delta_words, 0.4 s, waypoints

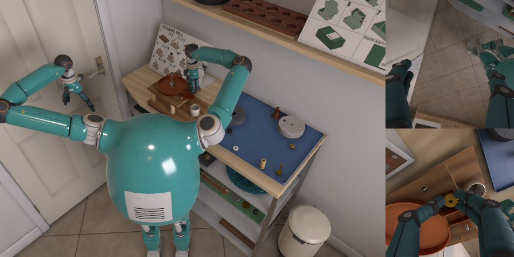R -4 1050 1297, 1 100 0, 41 0 -91, 14, tips 0 -16 145, 12 15 145, -12 16 147. L -539 959 1061, 1 100 0, 93 -1 -37, 126, tips 0 75 145, 12 -74 147, -12 -74 147. Base. Camera 1198, 0 73 69, 100 0 0

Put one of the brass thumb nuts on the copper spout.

R right 1 down 1 near 1 cw 53 close 14t500527486i500480491m500476489 L right 0 B500500500
